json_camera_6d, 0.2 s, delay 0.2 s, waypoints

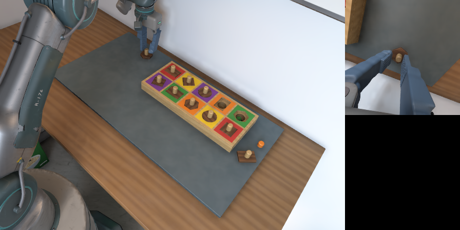R -107 -263 981, -9 63 78, -86 -45 26, 26. Base. Camera 659, 9 -62 -78
{"arm": {"position": [-0.107, -0.263, 0.981], "rotation": [-0.511, 0.640, -0.574, -0.855, -0.446, 0.264], "gripper": 0.026}, "base": [0.000, 0.000, 0.000]}

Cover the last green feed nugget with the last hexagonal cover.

{"arm": {"position": [-0.107, -0.252, 0.993], "rotation": [-0.511, 0.640, -0.574, -0.855, -0.446, 0.264], "gripper": 0.025}, "base": [0.000, 0.000, 0.000]}
